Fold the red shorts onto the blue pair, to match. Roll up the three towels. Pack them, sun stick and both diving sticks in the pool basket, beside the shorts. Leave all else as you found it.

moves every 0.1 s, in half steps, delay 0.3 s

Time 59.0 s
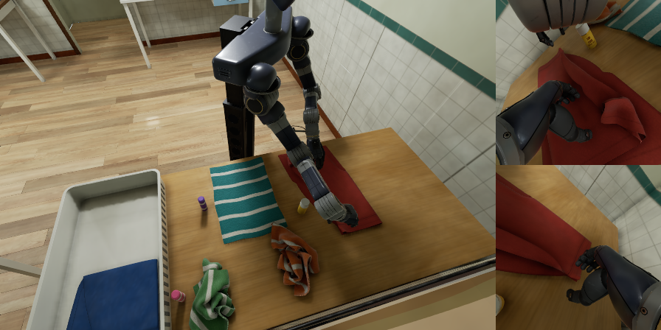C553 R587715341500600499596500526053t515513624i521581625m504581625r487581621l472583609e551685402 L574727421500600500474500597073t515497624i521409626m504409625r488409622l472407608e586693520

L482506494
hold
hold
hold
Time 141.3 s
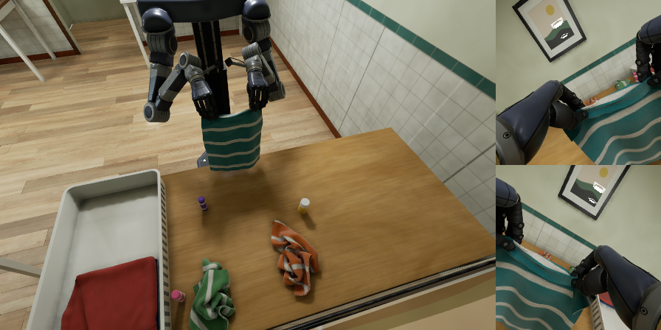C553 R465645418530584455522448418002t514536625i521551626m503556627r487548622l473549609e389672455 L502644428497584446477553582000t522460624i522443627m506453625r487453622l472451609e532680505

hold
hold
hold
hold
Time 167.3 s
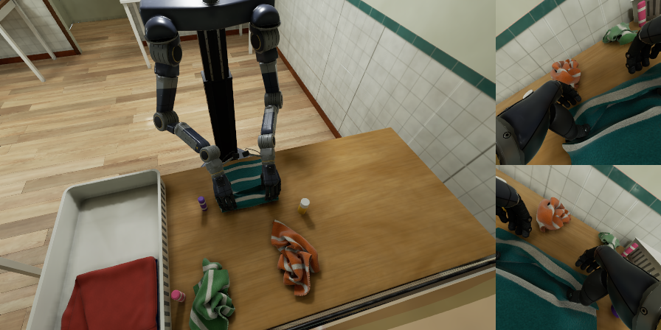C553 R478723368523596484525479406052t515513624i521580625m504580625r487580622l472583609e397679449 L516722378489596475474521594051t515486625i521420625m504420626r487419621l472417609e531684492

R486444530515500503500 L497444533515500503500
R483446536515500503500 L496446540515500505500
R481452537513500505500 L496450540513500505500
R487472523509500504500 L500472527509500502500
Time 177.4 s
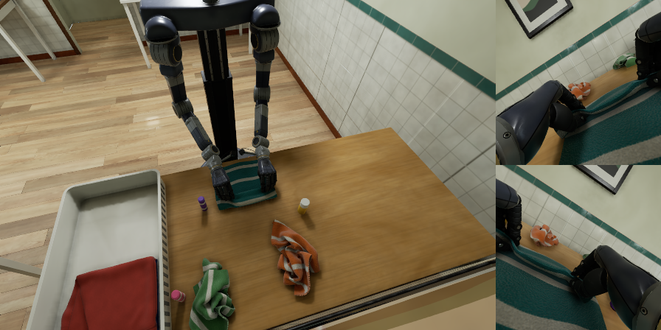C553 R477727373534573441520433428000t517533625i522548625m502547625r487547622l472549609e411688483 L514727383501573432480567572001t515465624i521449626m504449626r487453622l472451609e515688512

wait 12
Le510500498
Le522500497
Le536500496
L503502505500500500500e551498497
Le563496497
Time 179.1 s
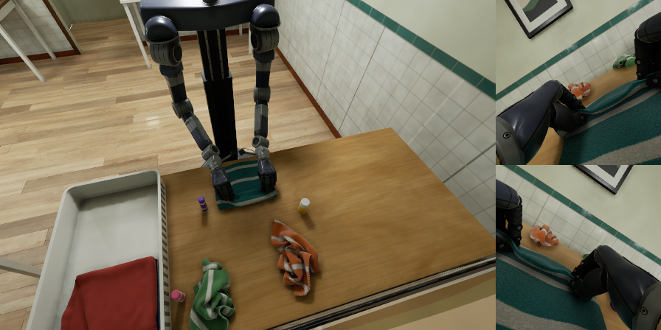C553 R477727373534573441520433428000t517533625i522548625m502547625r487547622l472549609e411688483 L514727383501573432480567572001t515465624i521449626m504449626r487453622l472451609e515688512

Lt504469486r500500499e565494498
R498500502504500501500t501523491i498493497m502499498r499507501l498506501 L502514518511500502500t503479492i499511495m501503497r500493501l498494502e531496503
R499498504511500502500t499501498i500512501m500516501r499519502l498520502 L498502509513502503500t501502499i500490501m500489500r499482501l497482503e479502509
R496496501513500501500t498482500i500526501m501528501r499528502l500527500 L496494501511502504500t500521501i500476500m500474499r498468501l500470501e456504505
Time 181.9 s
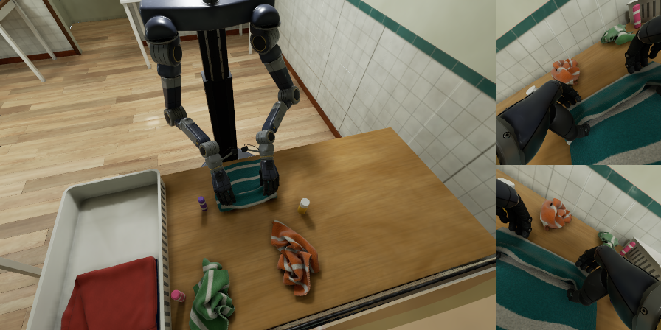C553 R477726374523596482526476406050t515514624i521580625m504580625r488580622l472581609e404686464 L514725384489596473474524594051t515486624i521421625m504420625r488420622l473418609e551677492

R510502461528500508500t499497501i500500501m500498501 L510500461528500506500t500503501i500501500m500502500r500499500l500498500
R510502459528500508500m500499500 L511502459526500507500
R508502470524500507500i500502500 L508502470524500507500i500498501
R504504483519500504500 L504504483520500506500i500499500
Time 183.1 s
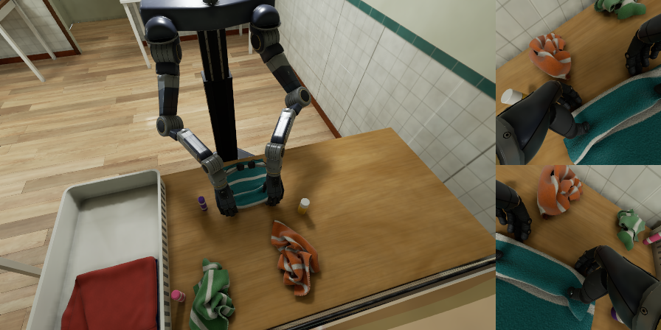C553 R480729364513597520526516405043t514518625i521576625m504576625r488577622l472579609e409673435 L517730374479597511474484595043t515482625i521424625m504424625r488424622l472421609e553662465

Rt501500499
hold
L500500502
R500502502
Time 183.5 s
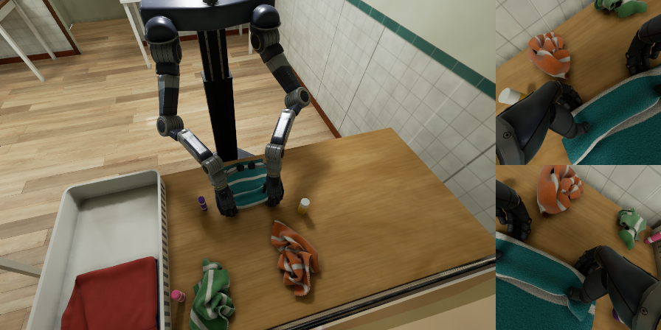C553 R480729364513597519526516405043t515518624i521576625m504576625r488577622l472579609e409673435 L517730374479597510474484595044t515483625i521424625m504424625r488424622l472421609e553662466

L498502502t499499499
hold
Rt500500501
R498500502
hold
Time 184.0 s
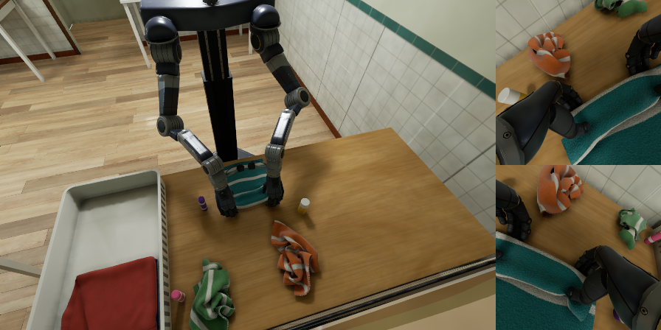C553 R480730364513597519526515405043t515518624i521576625m504576625r488577622l472579609e409673435 L517730374479597510474484595043t515482624i521424625m504424625r488424622l472421609e553662466

hold
R500500502t500504500i500496500m500496500r500495500l500495500 Lt500496500i500504500m500504500r500505500l500505500
R500500500t500505500i500495500m500495500l500494500 L500500500i500505500
R502500498t500505500i500495500m500495500r500495500l500494500 L502500498m500504500r500506500l500505500
R501500496t500505500i500495500m500495500r500494500l500494500 L501500496t500497500i500505500m500504500r500506500l500505500
R501502496t500505500i500495500m500495500r500494500l500495500 L501502496t500497500i500504500m500504500r500506500l500505500
R501504496t500506500i500495500m500495500r500494500l500495500 L501502496t500496500i500505500m500504500r500506500l500505500
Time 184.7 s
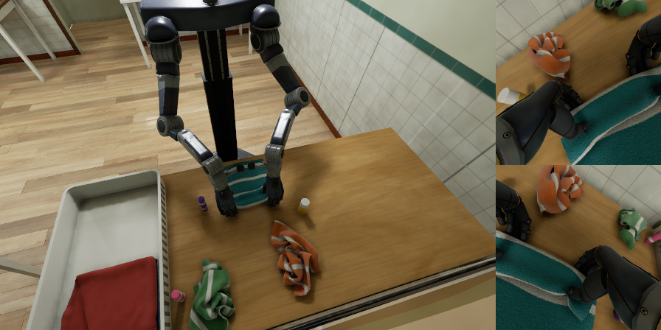C553 R480730364513597520526516405036t515521625i521572625m504572625r488572622l472574609e409673434 L517730374479597510474484595037t515480624i521428625m504427625r488428622l472426609e553662465

Rt500506500i500495500m500495500r500494500l500495500 L499502496i500505500m500504500r500506500l500505500
R502502498t500507499i500495500m500495500r500494500l501495500 L499502496t500496500i500505500m500504500r500506500l500505500
R501504496t500508499i500495500m500495500r500494500l501495500 L501502496t500495500i500505500m500504500r500506500l500505500
R501504494t500508499i500494500m500495500r500494500l500495500 L501504496i500505500m500504500r500506500l500505500
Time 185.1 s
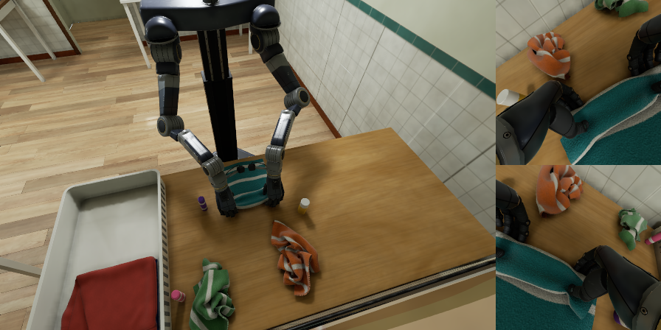C553 R480730363513597520526516405027t515524625i521566625m504566625r488565622l472567609e410672433 L517731373479597511474484595031t515478624i521433625m504432625r488436622l472432609e552662464

R501502494t500502499i500494500m500495500r500494500l500496500 L501504496t500494500i500505500m500504501r500506500l500505500
R501504496i500494500m500495500r500494499l500496500 L501502496t500498500i500506500m500504501r500506500l500505500
R501504496i500493499m500494499r500494499l500495500 L501504496i500506500m500505501r500506499l500505500
R499502496i500493500m500494500r500494500 L501504496i500506500m500506500r500506499l501505500
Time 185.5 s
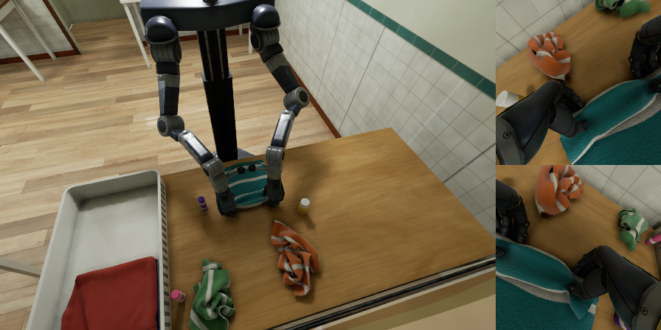C553 R480730362513597520526516405018t516527625i521560626m504560626r488558622l472561609e411671432 L517731372479597511474484595025t515478625i521439626m504437625r487443622l472438609e551661463

R499504496i500494500m500495500r500495500l500495500 L501504496i500507499m500506499r500505500l501505500
R501504496i500493499m500495500r500495500l500495500 L502504498i500507499m500506499l500505500
R501504496i500494498m500494499l500495500 L502502498i500507499m500505500r500502500l500505500
Rt499507499i500498499m500496499l500496500 Lm500504500l500504500
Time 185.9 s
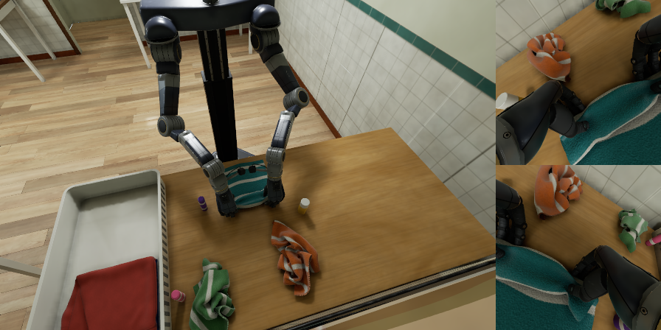C553 R481731360513597520526516405016t516523625i521553626m504554626r487551622l472555609e412671431 L518731370479597511474484595021t515481625i521445626m504444626r487450622l472445609e551661462

Rt500520496i499493497m500497497 Lm500505500
Rt502532491i498487494m500495496 Lt501483498i500503499m500502499
R498502502t503539486i498483492m500492495 Lt502472494i499508497m501504498
Lt503462488i498513494m501507496
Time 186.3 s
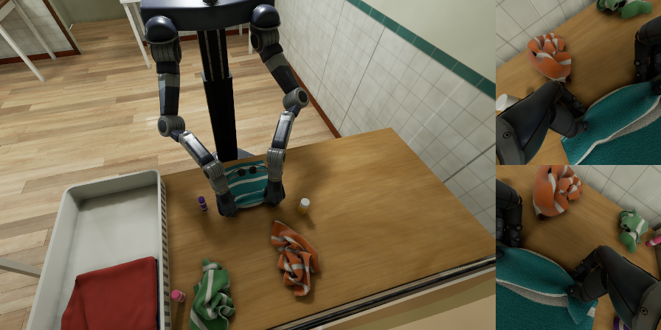C553 R481731359513597520526516405014t516521625i521549625m504550626r487547622l472549609e412670431 L518731370479597511474484595014t515481625i521454624m504450625r487453622l472451609e551661462

Rm501491496 Lt503464486i498515492m501509495
Rt502534487i498483492m502490496 Lt503466486
Lt503466486m500510495
Rm502489495
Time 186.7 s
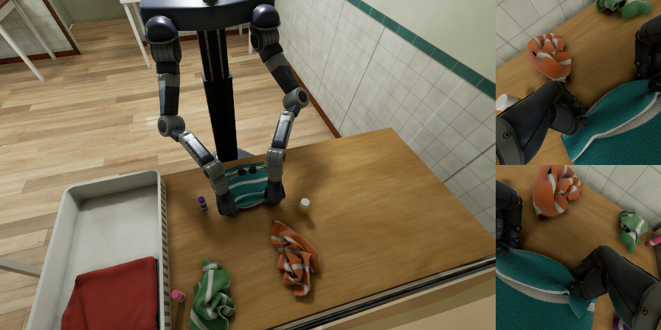C553 R481730360513597519526515405005t517529624i521547625m503550625r487547622l472549609e412670431 L518731370479597511474484595003t516471625i521454624m504451625r487453622l472451609e551661462

Rt502534486
R499500504496500499500 L501498504496500499500
R497488507487500497500 L500488508487500495500
R496480511479500496500m501489494 L499480513478500493500t503467486
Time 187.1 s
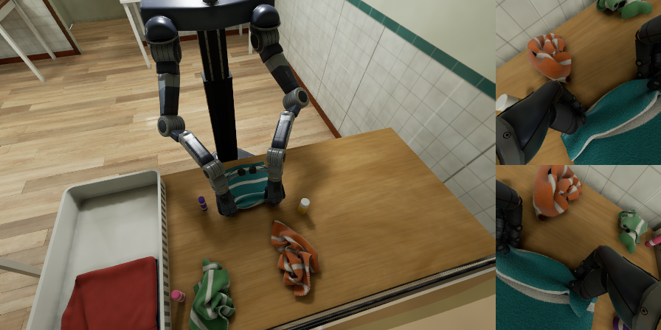C553 R481730359513597519526515405003t517530624i521548625m503550626r487547622l472549609e412670431 L518731370479597510474484595001t516469624i520453624m502452625r487453622l472451609e551661462

R495476515476500495500 L496476517476500493500
R494478520476500493500 L496476517476500495500
R496480517476500493500 L496480517476500495500
R496482517476500495500 L496484517476500493500
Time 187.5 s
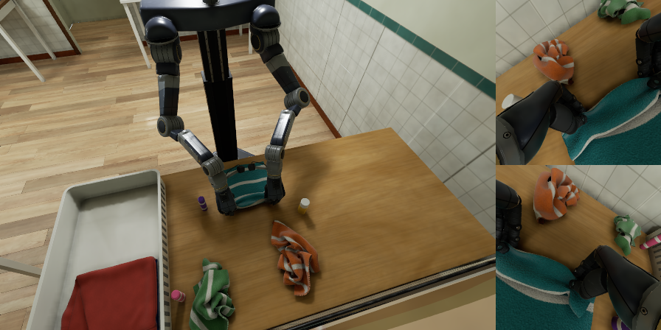C553 R481728360515598509527504404001t518532624i521548625m502548626r487547622l472549609e408675438 L518728370483598499474496596001t516468624i521453625m502452625r487453622l472451609e554665469

R496486517476500493500 L496486517476500493500
R494488520476500493500m503490495 L494486520476500493500e488530550
R493488522476500493500 L493488522476500493500e483530553
R496492517480500494500 L494492518480500494500
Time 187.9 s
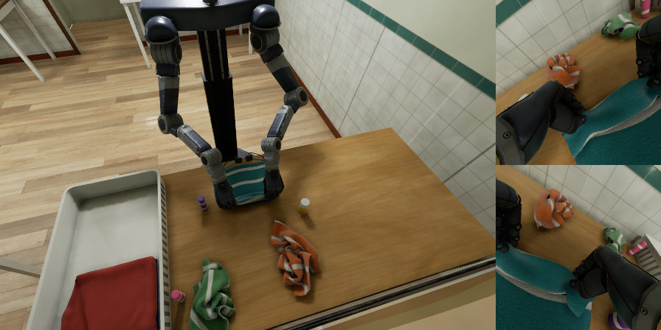C553 R480723363520597490526485405001t518533624i521549625m502548626r487547622l472549609e405681450 L517723373487597481474515595001t516468624i521452625m502452625r487453622l472451609e553672480

R498496511 L496496509489500498500
Lm503510495
hold
hold
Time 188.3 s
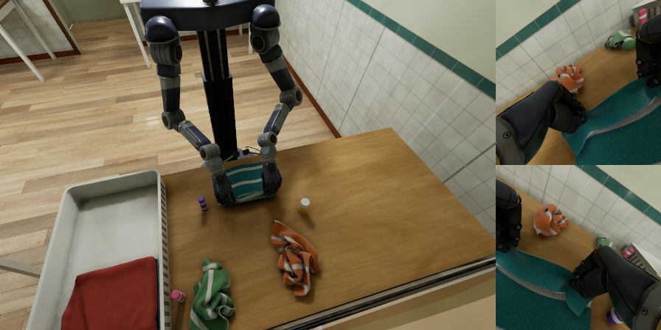C553 R479721366525594476525470408001t518533624i521549625m502548626r487547622l472549609e405685460 L516721377492594466475531592001t516468624i521452625m502452625r487453622l472451609e549677489

R498498502498500500500
R498498502
L499498504
hold
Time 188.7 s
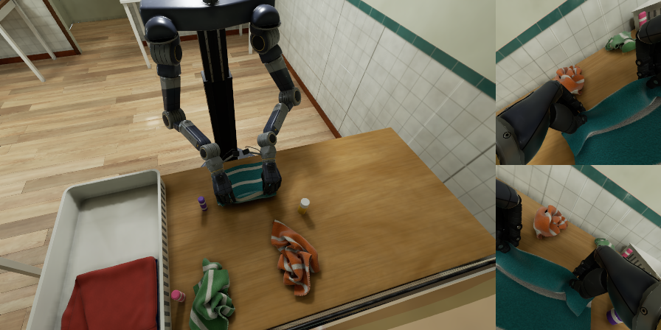C553 R479721366525594476525469408001t518533624i521549625m502548626r487547622l472549609e405685460 L516721376491594466475531592001t516468624i521452625m502452626r487453622l472451609e549677489

hold
R498486502495500497500 L500486502493500497500
R499472504489500496500 L500472502489500496500
R499474504487502497500 L499476504487500497500
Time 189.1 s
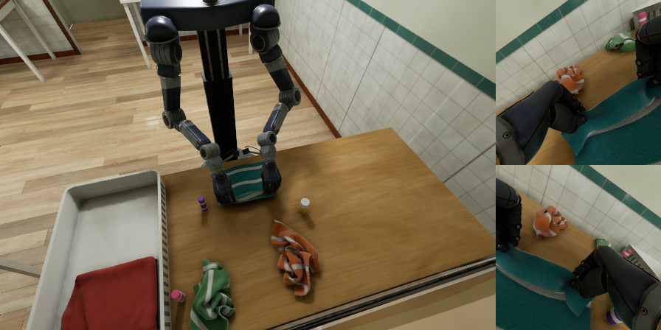C553 R479721366524594475525469408001t518533624i521549625m502548626r487547622l472549609e405685460 L516721377491594466475531592001t516468624i521452625m502452626r487453622l472451609e549677489

R499484504487502495500 L499484506487500497500
R496496511487500495500 L499496513487500497500
R494502518485500497500 L494504520485500495500
R491506524485500497500 L493508526485500495500
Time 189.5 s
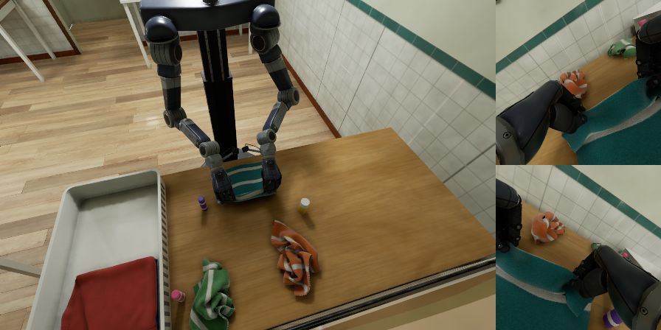C553 R479717366527591468524461411001t518533624i521549625m502548626r487547622l472549609e406686465 L516717377493591458476539589001t516468624i521452625m502452626r487453622l472451609e546680494

R492508528487500497500 L492508528487500497500e451520549
R491510526489500496500 L494510528489500496500
R493512522489500496500 L495512524489500496500
R494514520489500496500 L496516521491500498500e448510536
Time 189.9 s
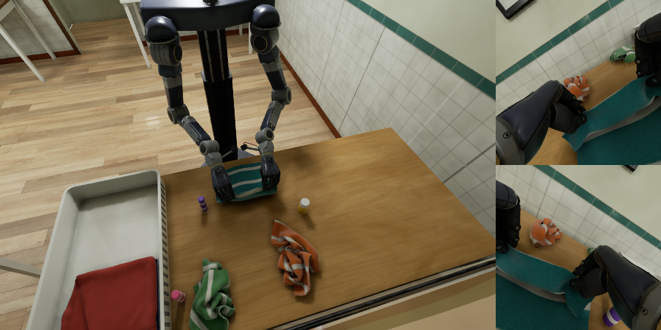C553 R478717370529586458523451416000t518533624i521549625m502548626r487547622l472549609e409688477 L516718380496586449477549584001t516467624i521452625m502452626r487453622l472451609e536685505

R494514520491500498500 L494514518491500498500e465504526
R497510513 L494508511e480502512
R499502504498500500500
hold
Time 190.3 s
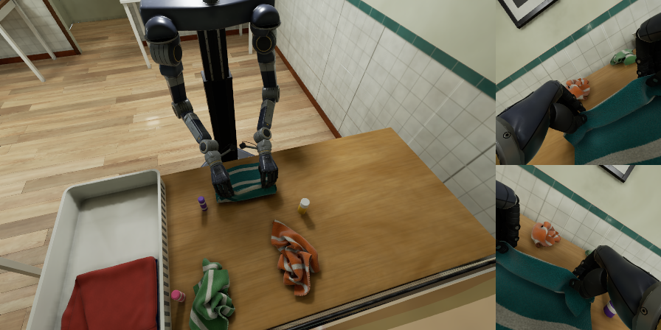C553 R477720374532582451521444420000t518534624i521550625m502548626r487547622l472549609e411688485 L514720385498582442478556580001t516467624i521451625m502452626r487453622l472451609e525687513

hold
hold
hold
hold
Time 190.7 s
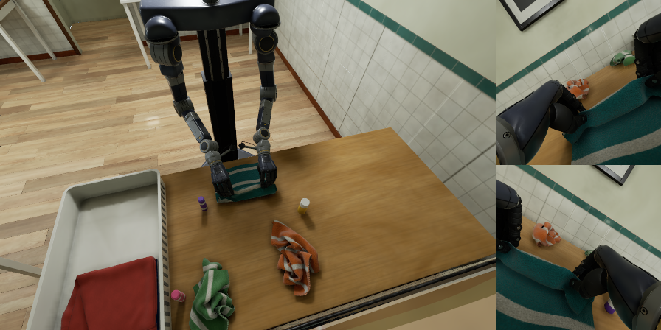C553 R477721375532581450522443421000t518534624i521550625m502548626r487547622l472549609e411688486 L514721385498581441479557579001t516467624i521451625m502452626r487453622l472451609e524687513

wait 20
R495498513496500499500 L498496511496500499500
R491496523493500497500 L494494522492500500500e524494517
R489496527491500498500 L494496528492500500500e531492518
R491498526491500498500 L492500528493500497500
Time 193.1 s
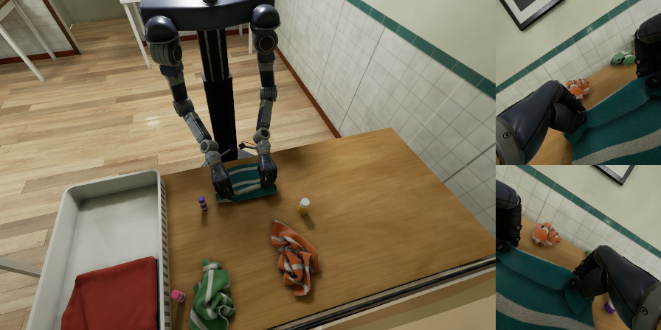C553 R476721376532580450521442421000t518534624i521550625m502548626r487547622l472549609e412687488 L514721386499580440479558579001t516467624i521451625m502452626r487453622l472451609e525687514

R493502526493500497500 L493502524493500497500
R494502522493500497500 L494504522494500499500
R494506522491500498500e571476536 L493508522494500499500e537490500
R494510522491500498500e567474526 L493512522493500497500e538490496
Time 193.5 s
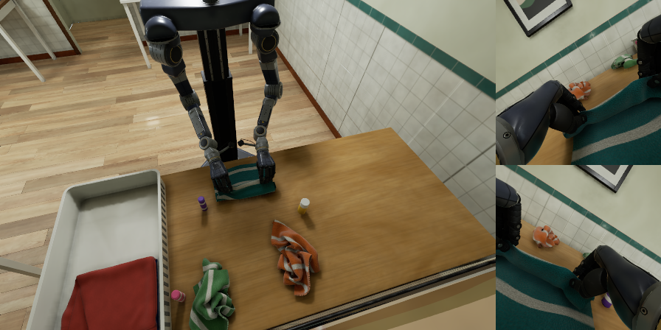C553 R475721381533577445520437425000t518534624i521550625m502548626r487547622l472549609e422685499 L512720391500577436479563575001t516467624i521451625m502452626r487453622l472451609e533685517

R494512520e549480516 L494514520493500497500e530490496
R494516518e531486510 L496514517e521492495
R493518516e520490506 L493516516
R495518513498500500500e513494503 L495518513
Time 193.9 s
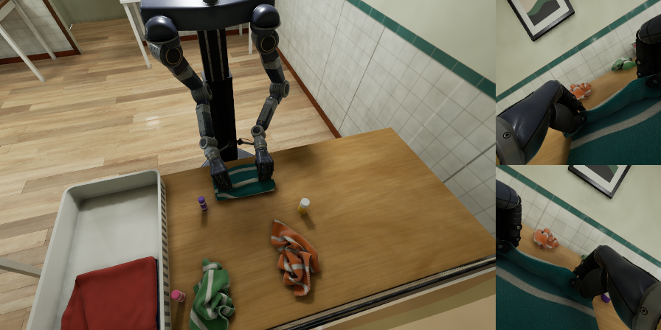C553 R474723386534573441520433428000t518534624i521550625m502548626r487547622l472549609e436679505 L511723396501573432480567572001t516467624i521451625m502452626r487453622l472451609e540683517

R496512509e508498500
Re502500500 L499502504
hold
hold
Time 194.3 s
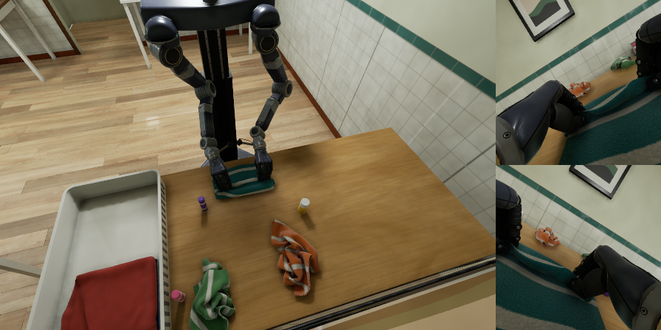C553 R473726388534573441520433429000t518534624i521550625m502548626r487547622l472549609e439678506 L511726398501573432480567571001t516467624i521451625m502452626r487453622l472451609e542682516

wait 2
L498500498
hold
R498500500 L498500500
hold
